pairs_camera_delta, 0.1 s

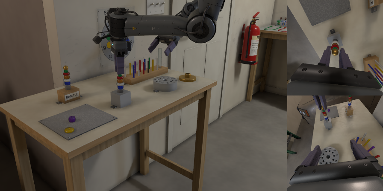R 74 -221 1346, -56 75 -34, -73 -25 64, 94. L -98 -104 1116, 0 93 37, -30 -36 89, 29. Base. Camera 469, -1 -93 -37

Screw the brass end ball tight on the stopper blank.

R: position x=+0 y=+0 z=+0 | L: position x=+0 y=+0 z=+0 rotation rx=-0.1 ry=-16.7 rz=-6.7
